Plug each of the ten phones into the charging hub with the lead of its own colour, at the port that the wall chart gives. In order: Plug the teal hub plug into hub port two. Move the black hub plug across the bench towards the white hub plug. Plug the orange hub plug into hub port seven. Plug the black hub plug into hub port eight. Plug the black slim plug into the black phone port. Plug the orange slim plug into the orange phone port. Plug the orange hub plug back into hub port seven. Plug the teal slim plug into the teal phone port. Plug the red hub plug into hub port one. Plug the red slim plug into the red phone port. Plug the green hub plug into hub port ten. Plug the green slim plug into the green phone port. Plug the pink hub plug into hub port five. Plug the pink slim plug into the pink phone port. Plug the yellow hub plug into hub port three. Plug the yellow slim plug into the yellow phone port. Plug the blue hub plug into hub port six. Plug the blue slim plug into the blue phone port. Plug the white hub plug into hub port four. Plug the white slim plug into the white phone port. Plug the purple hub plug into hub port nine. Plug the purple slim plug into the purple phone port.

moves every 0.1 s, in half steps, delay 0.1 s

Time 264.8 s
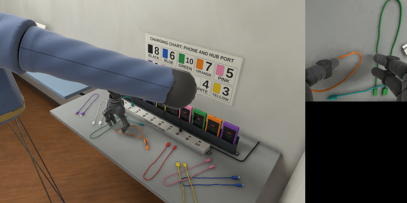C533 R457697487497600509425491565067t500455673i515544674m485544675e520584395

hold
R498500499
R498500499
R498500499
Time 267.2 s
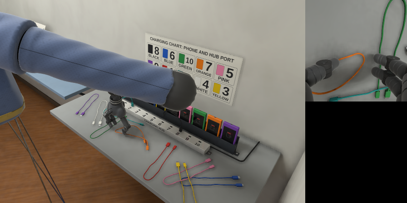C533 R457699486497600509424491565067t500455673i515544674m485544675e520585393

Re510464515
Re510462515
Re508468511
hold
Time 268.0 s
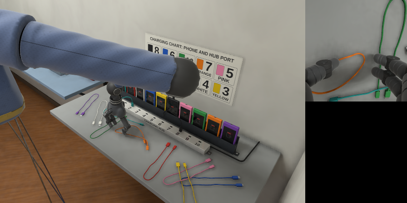C533 R457699486497600509424491565067t500455673i515544674m485544675e522577398

R495464484503498499500t500510489i500488486m500489486
R498438462507478499500t500512487i500489488m500489488
R503424440510454499500t500509491i500490494m500490494e515444403
R513426434509432496500i500491498m500491498
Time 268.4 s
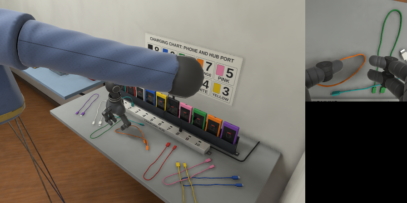C533 R458690481496599512418490556044t500466661i515532661m485532661e523573392

R518444439508420493500t500502499i500487499m500488499
R523460451505414491500t500502500i500495500m500494500
R526470462504412489500t500505500i500495500m500495500e498466433
R526478466501410489500t500507500i500497500m500496500e500466447
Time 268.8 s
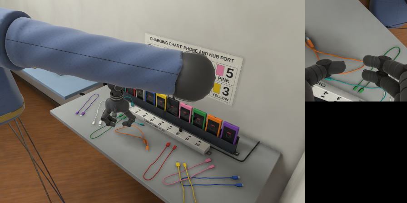C533 R462679469493599515400493502029t500470659i515522660m485522660e525563372

R526482469501408489500t500501500i500499500m500499500e497470455
R527486472501408489500t500501500i500499500m500499500e497476460
R528490474501408489500t500505500i500498500m500499500e497480469
R529494477501406489500e497482476
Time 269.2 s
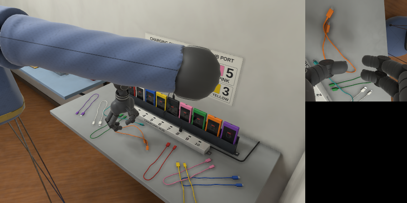C533 R468676463491599513420501440024t500473659i515520660m485520660e524556364

R529496480500408491500t500506500i500499500
R530496482500408491500t500501499i500498499m500498499
R529500484500408491500i500499500m500499500
R531502485499406493500t500501499i500498499m500498499e501484498
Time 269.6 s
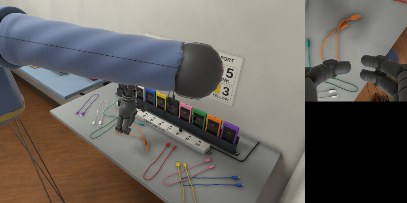C533 R475676458491599508475505403016t500479658i515518660m485518660e524553360

R533504486498406495500t500501500i500499500m500499500
R532504488498406495500i500501500m500501500
R532510488499408497500t500501501
R534512489498408499500m500501500e502492508
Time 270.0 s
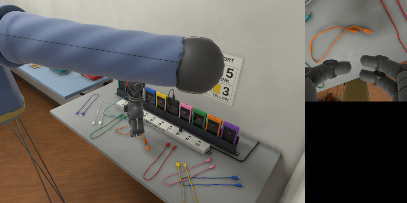C533 R482678455491600502541505409015t500480658i515517660m485518660e524551361

R538514489498406499500e503490515
R537516491499408502500e503492515
R539520492499412502500e502498513
R538524494499424502500e502502513
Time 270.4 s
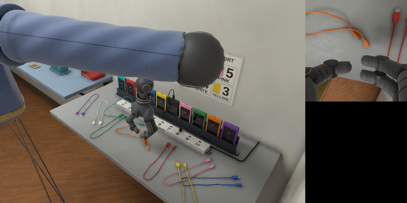C533 R491682453491599495588506454015t500480659i515518660m485518660e525549364

R532528495499442502500e502504513
R520526497499466502500e501506510
R510518499
R503508499501498498500
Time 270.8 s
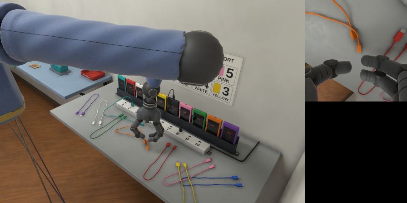C533 R497688452491599492599508488015t500480659i515518660m485518660e525549367

R498502499
hold
hold
R496506507500496500500
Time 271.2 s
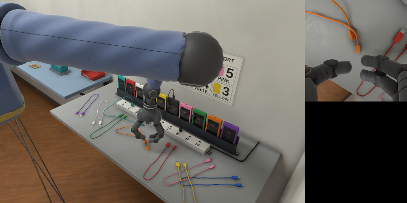C533 R497689452492599492599507488015t500480659i515518660m485518660e525550367

R497518514500490500500
R497534521498486499500
R498544524498484499500
R497548519500488500500
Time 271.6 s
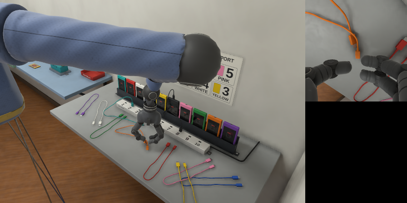C533 R497694455492599491600507496015t500480659i515518660m485518660e526552372

R496542511501492498500
R496530503
R497518501
hold
